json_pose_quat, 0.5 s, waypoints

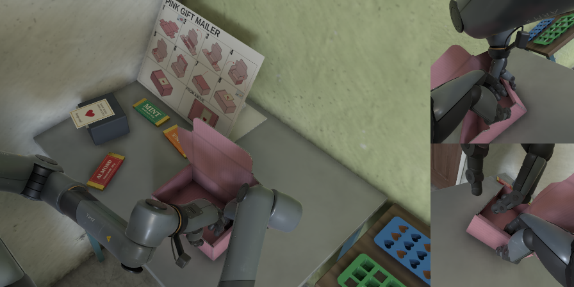R 561 -116 28, 0 0 -100, -3 100 0, 5, tips 16 36 123, 24 57 124, 6 58 123, -14 59 120. L 476 -106 104, 12 2 -99, -99 3 -11, 27, tips 17 -25 123, 25 -68 125, 6 -68 125, -14 -68 121. Base. Camera 137 -507 1024, 44 49 -75, 74 -68 0
{"right": {"position": [0.561, -0.116, 0.028], "rotation": [0.001, 0.013, -1.000, -0.001], "gripper": 0.005, "thumb": [0.016, 0.036, 0.123], "index": [0.024, 0.057, 0.124], "middle": [0.006, 0.058, 0.123], "ring": [-0.014, 0.059, 0.120]}, "left": {"position": [0.476, -0.106, 0.104], "rotation": [0.048, -0.696, 0.716, -0.033], "gripper": 0.027, "thumb": [0.017, -0.025, 0.123], "index": [0.025, -0.068, 0.125], "middle": [0.006, -0.068, 0.125], "ring": [-0.014, -0.068, 0.121]}, "base": [0.000, 0.000, 0.000]}

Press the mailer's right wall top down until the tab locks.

{"right": {"position": [0.562, -0.116, 0.027], "gripper": 0.014, "thumb": [0.016, 0.030, 0.123], "index": [0.025, 0.064, 0.124], "middle": [0.006, 0.065, 0.123], "ring": [-0.014, 0.066, 0.120]}, "left": {"position": [0.476, -0.106, 0.103], "gripper": 0.012, "thumb": [0.017, -0.032, 0.123], "index": [0.025, -0.060, 0.125], "middle": [0.006, -0.058, 0.125], "ring": [-0.014, -0.058, 0.121]}}
